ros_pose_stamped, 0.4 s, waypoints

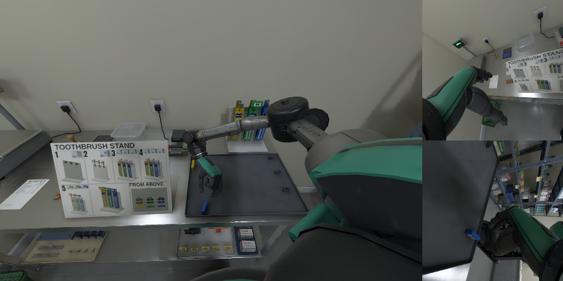R 346 -195 93, -35 48 -80, -77 -63 -4, 29, tips 15 25 124, 23 69 125, 6 69 125, -10 40 66, -22 39 60. L 459 292 485, 0 1 -100, -100 0 0, 96, tips 15 12 123, 21 -106 124, 4 -106 125, -13 -107 122, -28 -104 102. Base. Head -31 39. Camera 75 -44 602, 66 -41 -63, -52 -85 0
right_pose: {position: {x: 0.3462, y: -0.1948, z: 0.0928}, orientation: {x: -0.862, y: 0.400, z: 0.273, w: 0.151}}
right_gripper: {position: 0.0291}
right_thumb: {thumb_x: 0.0152, thumb_y: 0.0249, thumb_z: 0.1244}
right_index: {index_x: 0.0233, index_y: 0.0691, index_z: 0.1253}
right_middle: {middle_x: 0.0061, middle_y: 0.0688, middle_z: 0.1252}
right_ring: {ring_x: -0.0098, ring_y: 0.0401, ring_z: 0.0662}
right_little: {little_x: -0.0215, little_y: 0.0395, little_z: 0.0597}
left_pose: {position: {x: 0.4589, y: 0.2920, z: 0.4850}, orientation: {x: -0.708, y: 0.706, z: 0.002, w: 0.002}}
left_gripper: {position: 0.0960}
left_thumb: {thumb_x: 0.0151, thumb_y: 0.0120, thumb_z: 0.1231}
left_index: {index_x: 0.0211, index_y: -0.1057, index_z: 0.1242}
left_middle: {middle_x: 0.0040, middle_y: -0.1062, middle_z: 0.1253}
left_ring: {ring_x: -0.0125, ring_y: -0.1069, ring_z: 0.1215}
left_little: {little_x: -0.0281, little_y: -0.1044, little_z: 0.1022}
base: {forward: 0.0000, left: 0.0000, turn_left: 0.000}
head: {pan: -0.548, tilt: 0.680}

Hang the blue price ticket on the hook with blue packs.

right_pose: {position: {x: 0.3339, y: -0.1760, z: 0.0273}, orientation: {x: -0.872, y: 0.388, z: 0.273, w: 0.125}}
right_gripper: {position: 0.0292}
right_thumb: {thumb_x: 0.0153, thumb_y: 0.0255, thumb_z: 0.1244}
right_index: {index_x: 0.0232, index_y: 0.0684, index_z: 0.1253}
right_middle: {middle_x: 0.0061, middle_y: 0.0690, middle_z: 0.1253}
right_ring: {ring_x: -0.0099, ring_y: 0.0400, ring_z: 0.0658}
right_little: {little_x: -0.0212, little_y: 0.0397, little_z: 0.0598}
left_pose: {position: {x: 0.4587, y: 0.2917, z: 0.4851}, orientation: {x: -0.708, y: 0.706, z: 0.002, w: 0.002}}
